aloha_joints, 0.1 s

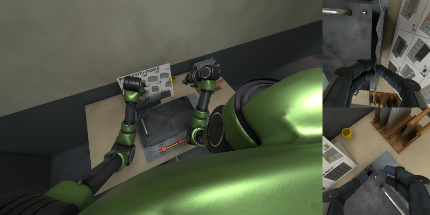R joints 33 7 131 38 -108 104, 481 -417 257, 32 -30 -90, -57 -82 7, 30, tips 0 -24 146, 12 23 146, -12 23 146. L joints -34 21 108 -9 -91 -144, 519 -96 226, -6 -26 -96, 100 -1 -6, 0, tips 0 7 144, 12 -7 146, -12 -7 146. Torso joints 657. Base. Camera 94 -28 845, 44 -19 -88, -39 -92 0
[-0.596, 0.362, 1.887, -0.165, -1.586, -2.514, 0.00, 0.000, 0.007, 0.144, 0.012, -0.007, 0.146, -0.012, -0.007, 0.146, 0.575, 0.126, 2.291, 0.660, -1.882, 1.809, 0.24, 0.000, -0.024, 0.146, 0.012, 0.023, 0.146, -0.012, 0.023, 0.146, 0.657, 0.000, 0.000, 0.000]

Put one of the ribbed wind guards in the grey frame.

[-0.587, 0.376, 1.865, -0.144, -1.602, -2.522, 0.00, 0.000, -0.017, 0.130, 0.012, 0.015, 0.134, -0.012, 0.015, 0.133, 0.575, 0.125, 2.291, 0.659, -1.882, 1.809, 0.24, 0.000, -0.024, 0.145, 0.012, 0.023, 0.146, -0.012, 0.023, 0.146, 0.657, 0.000, 0.000, 0.000]
